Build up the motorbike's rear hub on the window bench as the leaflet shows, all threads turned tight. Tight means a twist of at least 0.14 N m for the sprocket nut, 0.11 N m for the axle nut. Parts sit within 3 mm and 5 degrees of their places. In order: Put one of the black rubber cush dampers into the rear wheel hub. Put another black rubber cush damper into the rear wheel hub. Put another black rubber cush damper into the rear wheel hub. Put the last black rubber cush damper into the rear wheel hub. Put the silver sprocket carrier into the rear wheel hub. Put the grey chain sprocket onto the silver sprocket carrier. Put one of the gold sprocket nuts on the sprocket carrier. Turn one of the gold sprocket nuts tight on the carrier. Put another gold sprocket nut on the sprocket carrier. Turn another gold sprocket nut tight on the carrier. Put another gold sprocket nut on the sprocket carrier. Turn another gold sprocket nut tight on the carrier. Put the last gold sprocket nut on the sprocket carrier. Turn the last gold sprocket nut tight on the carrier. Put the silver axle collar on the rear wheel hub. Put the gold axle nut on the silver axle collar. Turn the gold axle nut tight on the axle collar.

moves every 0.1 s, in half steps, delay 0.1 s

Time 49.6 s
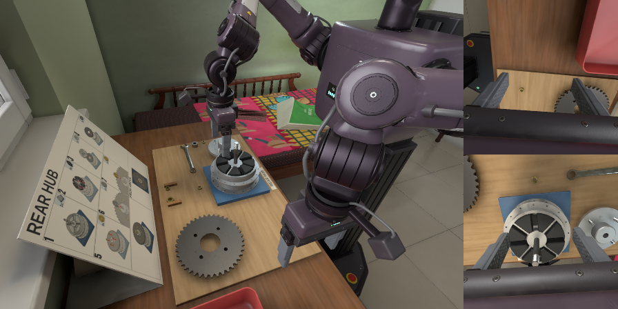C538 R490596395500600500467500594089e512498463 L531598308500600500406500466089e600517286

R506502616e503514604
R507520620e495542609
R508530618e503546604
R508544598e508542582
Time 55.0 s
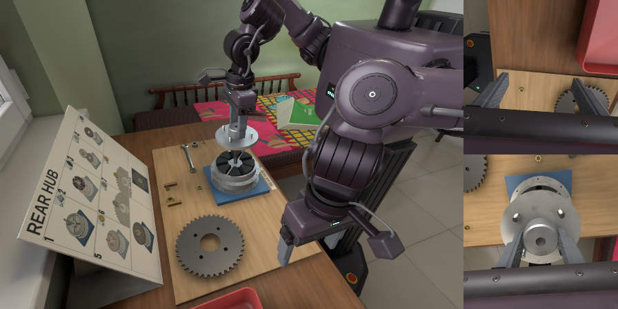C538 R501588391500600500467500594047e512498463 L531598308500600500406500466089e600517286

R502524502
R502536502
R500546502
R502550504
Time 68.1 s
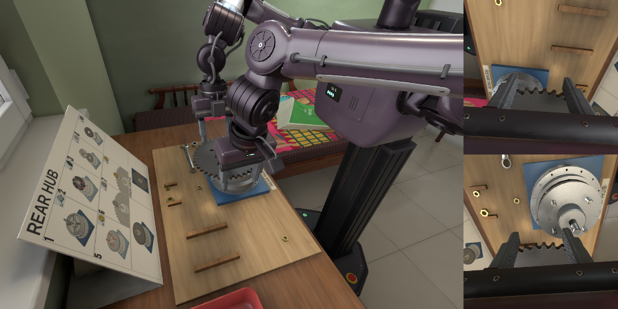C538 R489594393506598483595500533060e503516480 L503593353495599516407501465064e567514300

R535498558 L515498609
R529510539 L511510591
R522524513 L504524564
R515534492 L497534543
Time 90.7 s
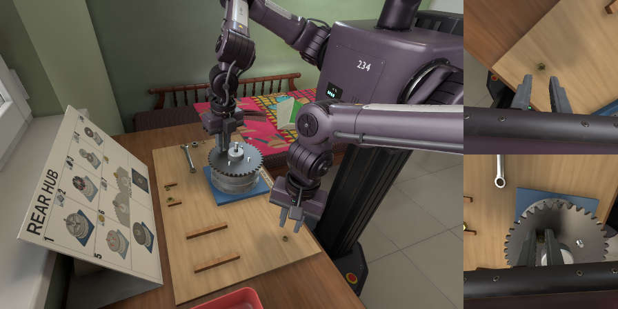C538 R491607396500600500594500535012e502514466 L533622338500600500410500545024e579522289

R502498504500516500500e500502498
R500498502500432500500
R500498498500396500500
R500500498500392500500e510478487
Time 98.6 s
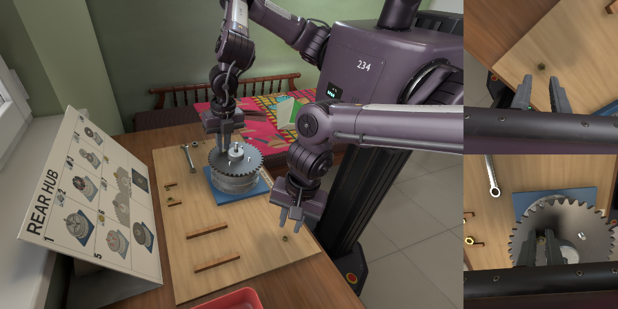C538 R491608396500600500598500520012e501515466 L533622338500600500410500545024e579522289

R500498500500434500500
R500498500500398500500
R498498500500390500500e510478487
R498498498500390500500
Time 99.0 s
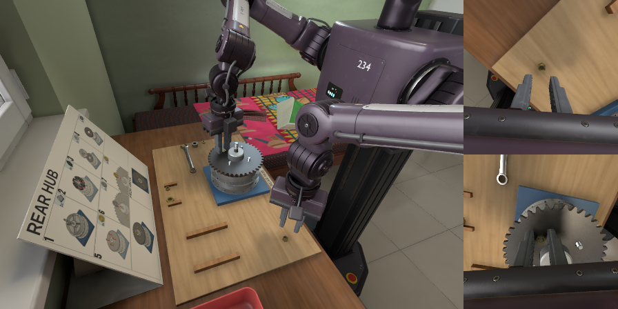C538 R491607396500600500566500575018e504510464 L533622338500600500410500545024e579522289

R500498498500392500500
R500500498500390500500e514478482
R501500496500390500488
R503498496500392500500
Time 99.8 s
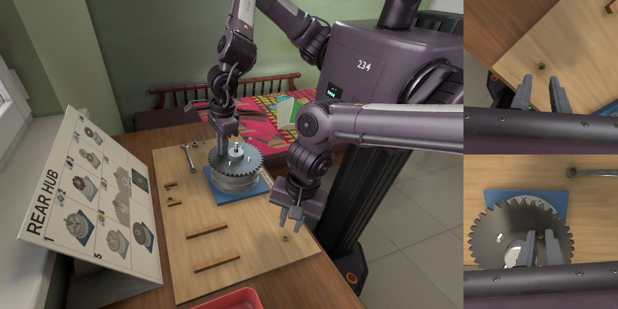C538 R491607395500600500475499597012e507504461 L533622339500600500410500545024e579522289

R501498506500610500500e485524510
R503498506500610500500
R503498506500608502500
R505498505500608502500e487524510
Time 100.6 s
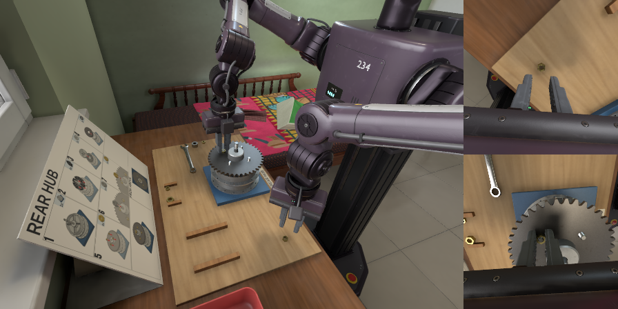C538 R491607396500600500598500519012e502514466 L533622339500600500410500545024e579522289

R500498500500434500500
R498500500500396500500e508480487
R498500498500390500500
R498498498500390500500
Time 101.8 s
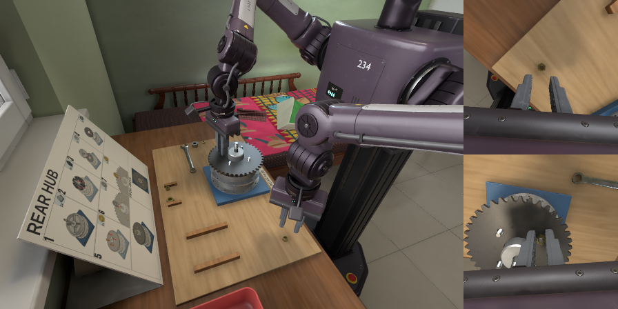C538 R491608394500600501443499582012e508502459 L533622338500600500410500545024e579522289

R502498500500500500500
hold
hold
R502498502498546500500
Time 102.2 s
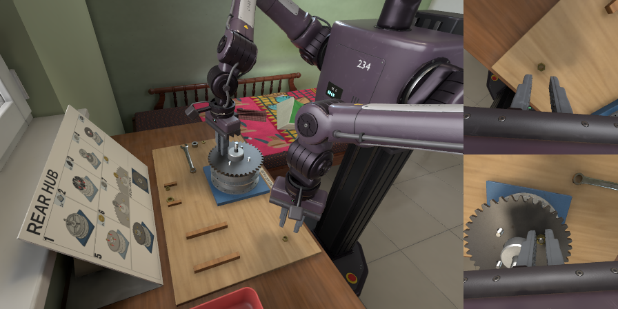C538 R491608394500600501443499582012e508502459 L533622339500600500411500545024e579522289

R500498504498594500500e485522512
R503498506500608500500
R503498506500610500500
R505498505500610500500e485524512
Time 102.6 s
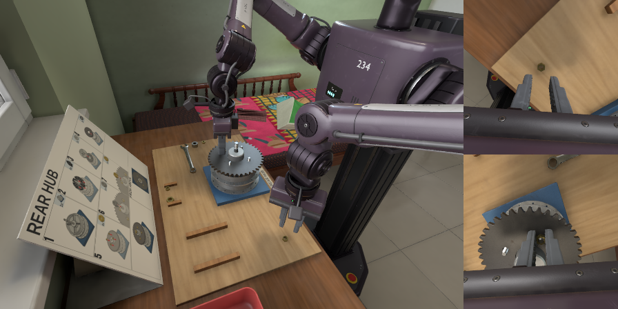C538 R490608395500600501516499599012e505507463 L533622339500600500410500545024e579522289

R505498505500608500500
R507498505500608500500
R506498503500610500510e489522507
R506498503498610500506
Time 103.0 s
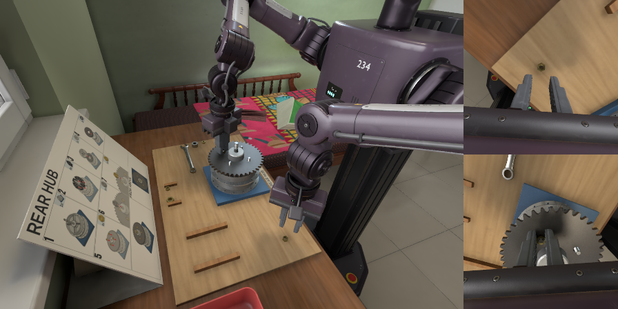C538 R491608396500600501584500554012e503512465 L533622339500600500410500545024e579522289

R506498501498594502500
R504498501500516500500
R500500502502432500500e507484489
R496500500500396500500
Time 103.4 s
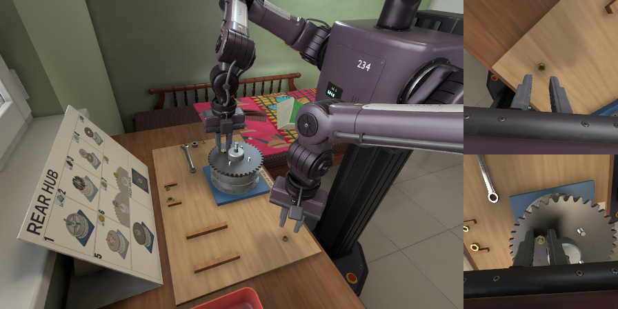C538 R491608396499600501591500542018e502513465 L533622339500600500410500545024e579522289

R498498498500392498500
R500498498500392500500e512478484
R500500498500390500500
R500498498500390500500
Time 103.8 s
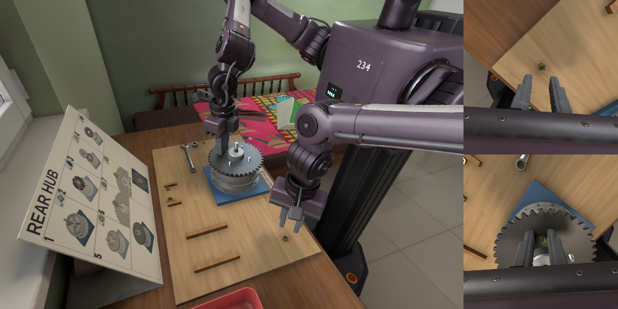C538 R491608395500600501530500595018e505508463 L533622338500600500410500545024e579522289

R502498498500392500488e514476482
R504500498500392500500
R502498498500406500500
R500498502500484500500
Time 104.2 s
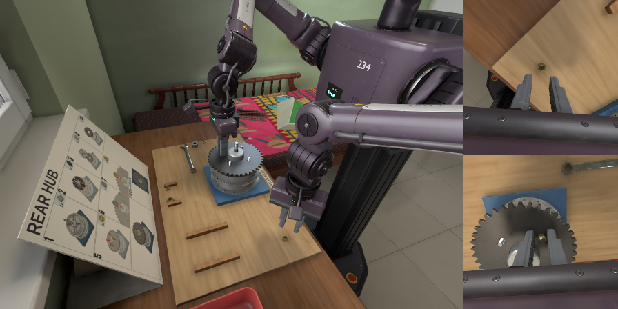C538 R491608394500600501453499588014e508503460 L533622338500600500410500545024e579522289

R500498502498566500500e491514507
R501498506498602500500
R501498506498610500500
R503498506500610500500e485524510
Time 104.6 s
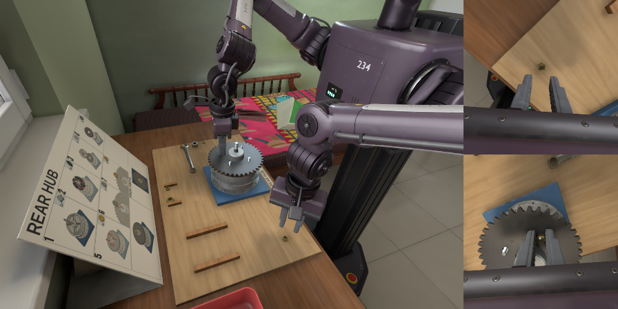C538 R491608395500600500517500599013e505508463 L533622338500600500410500545024e579522289

R503498506500608500500
R505498505500610500500
R505498505500610500510e489522505
R507498505500608500504
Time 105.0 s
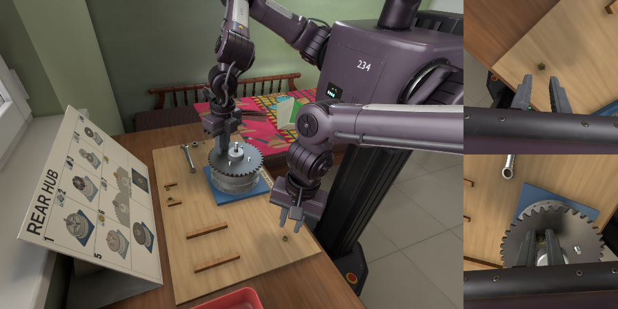C538 R491608396500600500584500554013e502513465 L533622338500600500410500545024e579522289

R507498505500594500500
R502498504500516500500
R498500498500432500500e506484487
R498500498502398500500
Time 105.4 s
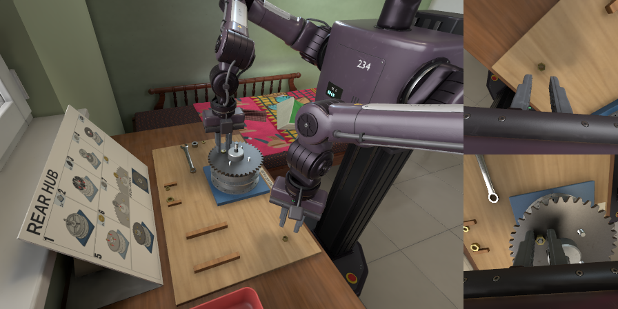C538 R491608396500600500591500542017e502513466 L533622339500600500410500545024e579522289

R500498498500392500500
R500498498500390500500e512478486
R500500500500390500500
R500498498500392500500
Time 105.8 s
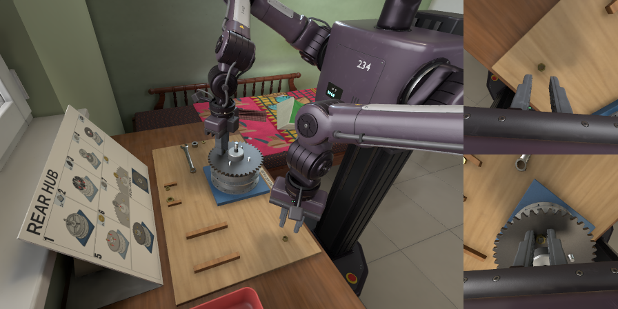C538 R491608395500600501530500595017e505508463 L533622338500600500410500545024e579522289

R501498496500392500489e514476482
R503498496500392500500
R502498498500398500500
R502498500500436500500
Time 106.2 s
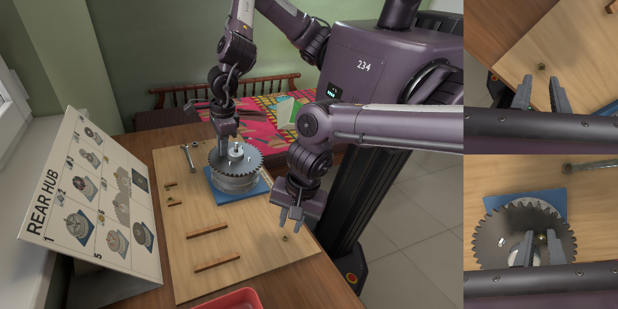C538 R491608394500600501451499587013e508503460 L533622338500600500410500545024e579522289

hold
R502500502
hold
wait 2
R502500504500546500500e494508501
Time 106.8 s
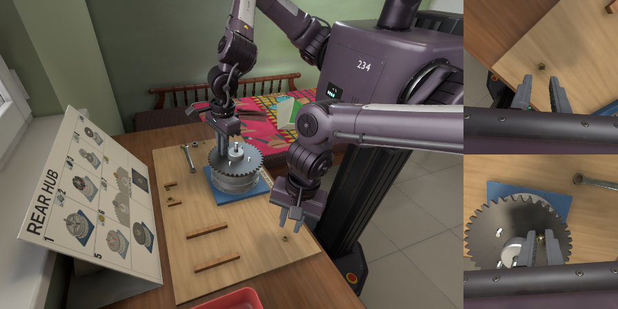C538 R491608394499600501443499582012e508503460 L533622339500600500410500545024e579522289

R501500506500592500500
R501500506500608500500
R503500506498610500500e483526512
R503500506498610500500
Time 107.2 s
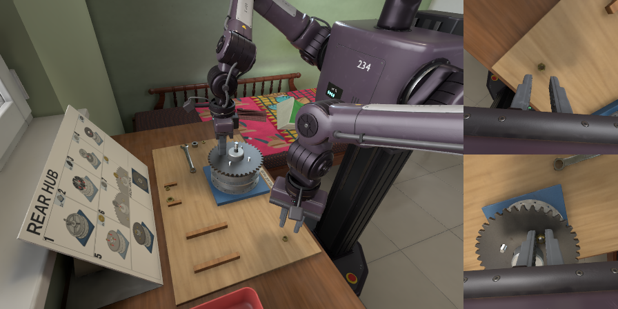C538 R490608395500600501506499600012e505507463 L533622338500600500410500545024e579522289

R505500507500608500500
R505500507500608500500e489522507
R505500505500610500510e491520505
R507500505500610500506
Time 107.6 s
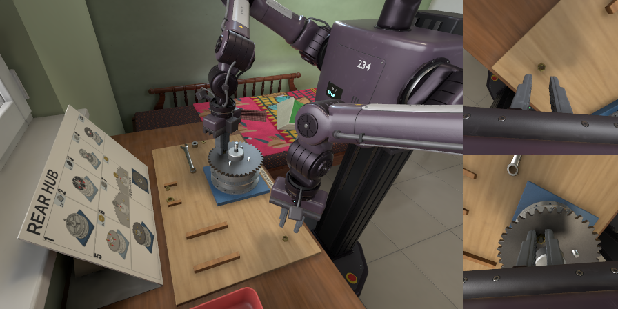C538 R491608396500600500578500563012e503512465 L533622338500600500410500545024e579522289

R506500503500594500500
R502500502500516500500
R500500500500434500500e507484491
R498500500500396500500
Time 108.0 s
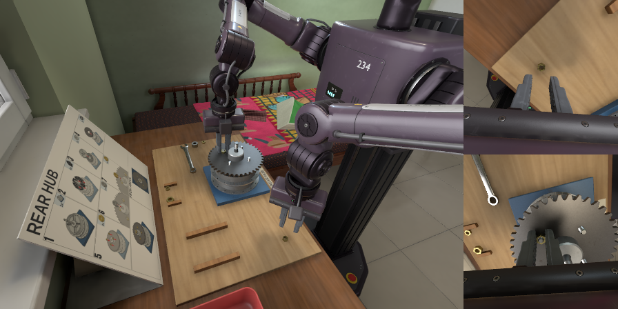C538 R491608396500600500595500532012e502513465 L533622339500600500410500545024e579522289

R498500498500390500500
R498498498500390500500e510478485
R500498498500392500500
R502498498500392500500
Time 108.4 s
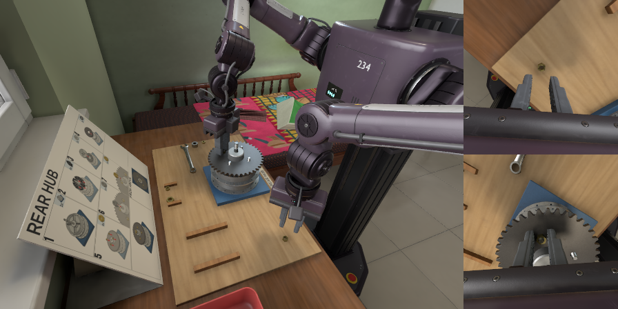C538 R490608395500600500540500592018e504509463 L533622338500600500410500545024e579522289

R502498498500390500488e514476482
R501498496500390500500
R502498498500408500500
R502498500500486500500
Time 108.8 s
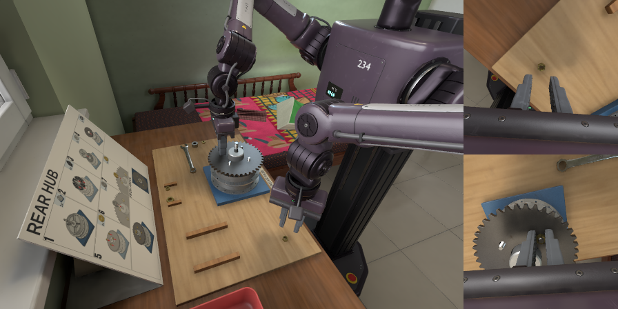C538 R491608395500600501460499591012e507504460 L533622339500600500410500545024e579522289

R500498504500566500500e491514505
R501498506498602500500
R503498506498610500500
R503498506500608500500e487524508
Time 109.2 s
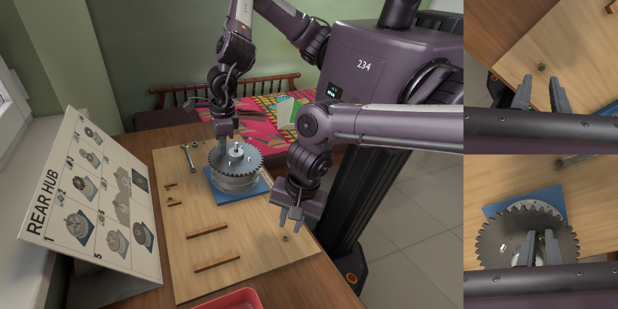C538 R491608395500600500506500600012e505508463 L533622338500600500410500545024e579522289

R503498506500610500500
R505498505500610500500
R505498505500608500510e491520505
R507498505500608500506
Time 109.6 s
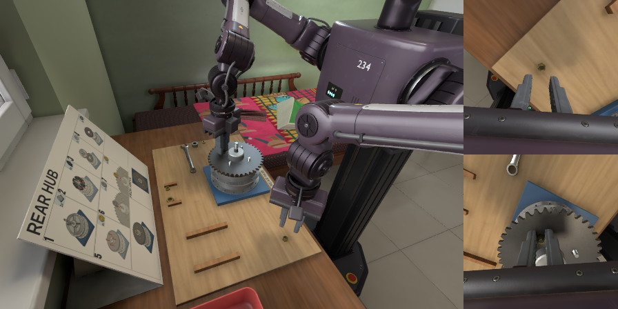C538 R491608396500600500578500562012e502513465 L533622338500600500410500545024e579522289

R506498503500594500500
R502498502500516500500
R500498500500434500500e507484489
R500500500500398500500
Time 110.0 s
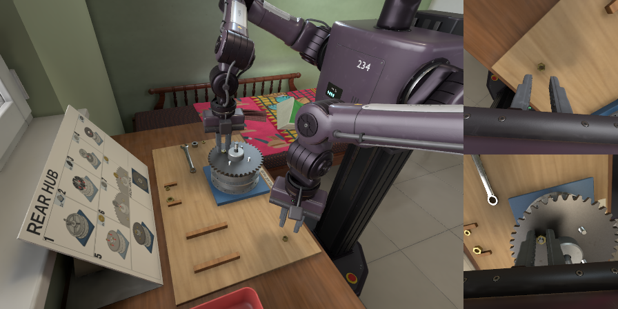C538 R491608396500600500595500532018e502513466 L533622339500600500410500545024e579522289

R500500498500390500500
R498498498500390500500e510478485
R498498498500390500500
R500498498500392500500
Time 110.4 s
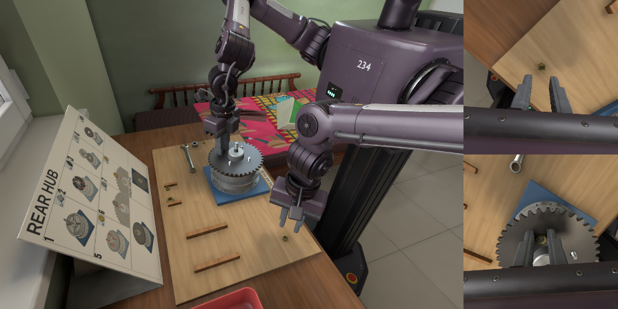C538 R491608395500600500540500592018e504509463 L533622339500600500410500545024e579522289

R502500498500392500488e514478482
R504500498500390500500
R504498498500398500500
R502498500500438500500
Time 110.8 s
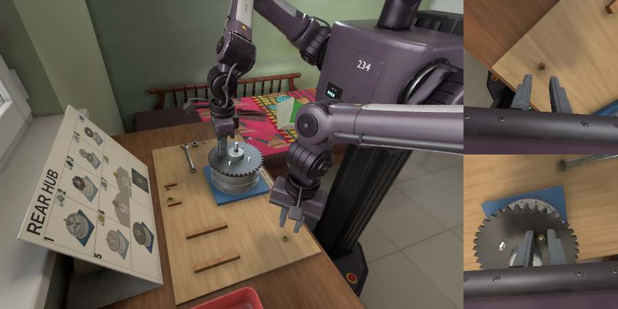C538 R491608395500600501459499591014e507504460 L533622338500600500410500545024e579522289

R502498500500480500500
hold
hold
hold
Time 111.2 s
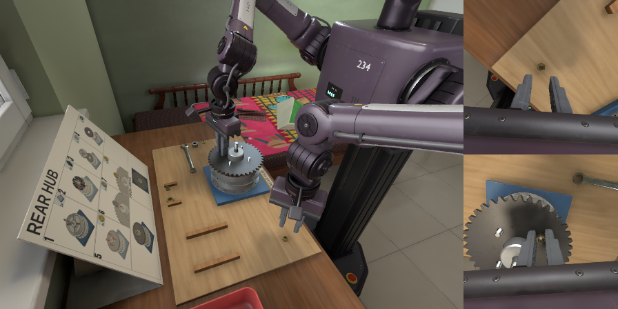C538 R491608394500600501443499582012e508503460 L533622339500600500410500545024e579522289

R502498500498500500500
hold
hold
hold
R500498502500546500500e494508501
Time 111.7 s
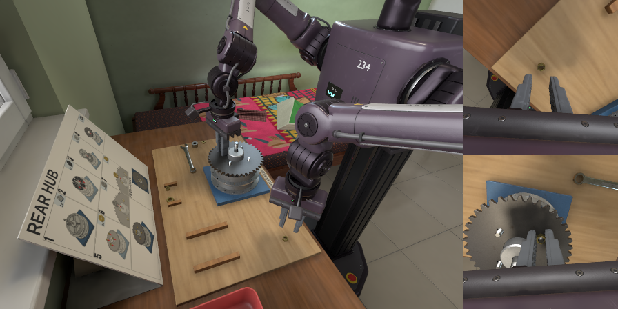C538 R491608394500600500443500582012e508503460 L533622339500600500410500545024e579522289

R500498504500594500500
R501498506500608500500
R501498506500602500500e487522510
R503498506500578502500
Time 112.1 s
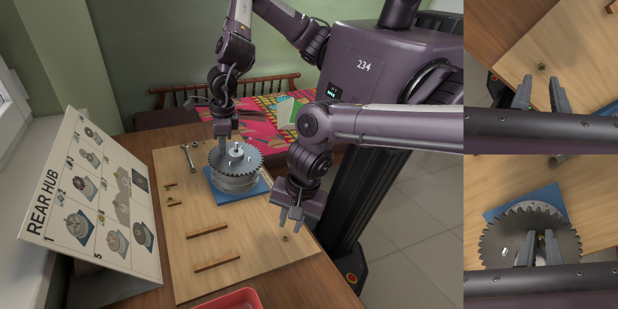C538 R491608395500600500515500599012e505508462 L533622338500600500410500545024e579522289

R502498504500552502500
R502498504500538500500
R502498504500536500500
R502498504500536500500
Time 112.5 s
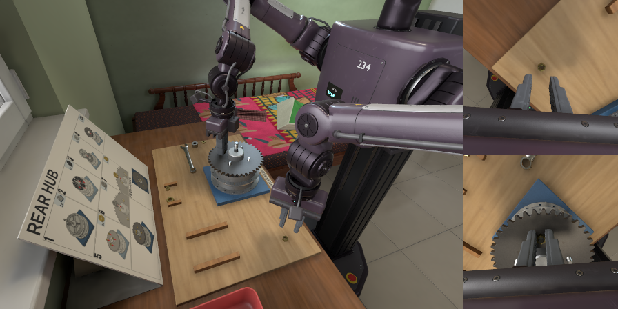C538 R491608395500600501548500588012e504510464 L533622338500600500410500545024e579522289

R502498504500540500500
R503498506500566500500e494510503
R505498505500594500510
R507498505500606500506
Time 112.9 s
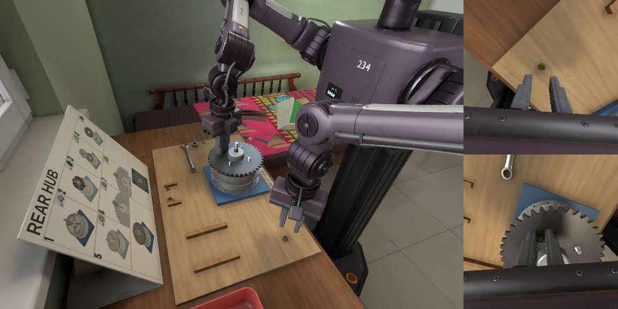C538 R491608396500600501584500554012e502513465 L533622338500600500410500545024e579522289

R506498503498598500500e493520505
R504498501500548500500
R502498500500492500500
R500498498500466500500
